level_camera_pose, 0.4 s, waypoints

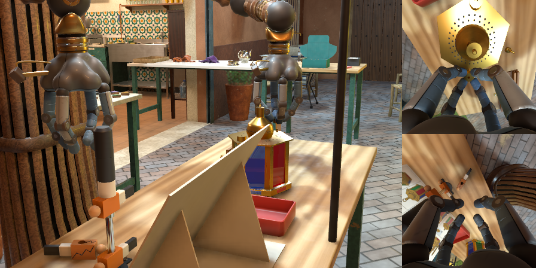R -250 236 896, 0 100 0, 20 0 98, 40, tips 0 -30 179, 29 0 179, 0 29 179, -30 0 179. L 217 275 1290, 0 100 0, -100 0 -4, 19, tips 0 19 178, 19 -1 179, 0 -19 178, -19 -1 179. Base. Camera 474, 0 24 97, 100 2 0
R437559474500600500520500598040t500500500i500500500m500500500r500500500 L554569572500600500400500496019t500500500i500500500m500500500r500500500 B500500500

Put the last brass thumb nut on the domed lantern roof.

R438559474 L554573572500600500400500497004t500489494i481500490m499514493r518501490
